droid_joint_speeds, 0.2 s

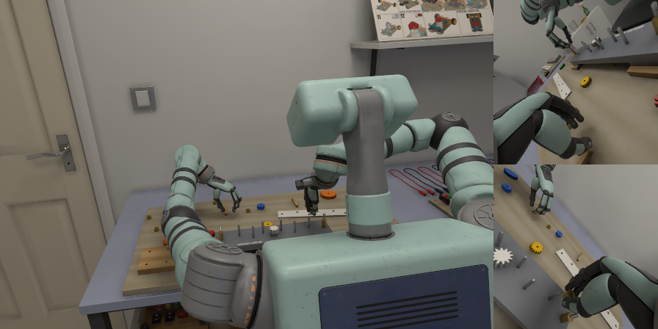R joints 121 52 -80 126 -142 107 -112, 476 -35 934, 0 0 -100, 100 -1 0, 7, tips 12 29 104, 20 48 106, 6 49 105. L joints 86 35 -17 42 136 -135 -31, 653 185 873, -2 -10 -100, 23 97 -10, 23, tips 13 -22 104, 20 -58 105, 5 -57 105. Torso joints 124. Base. Camera -299 228 1382, 93 -11 -36, -14 -99 -6

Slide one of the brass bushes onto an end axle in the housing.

[0.01, -0.02, 0.00, -0.01, 0.00, 0.01, 0.01, 1.00, 0.000, 0.000, 0.000, 0.000, 0.000, 0.000, 0.000, 0.000, 0.000, -0.03, 0.02, 0.00, 0.07, 0.02, 0.00, 0.04, 0.71, 0.000, 0.000, 0.000, 0.000, 0.000, 0.000, 0.000, 0.000, 0.000, 0.000, 0.000, 0.000, 0.00]
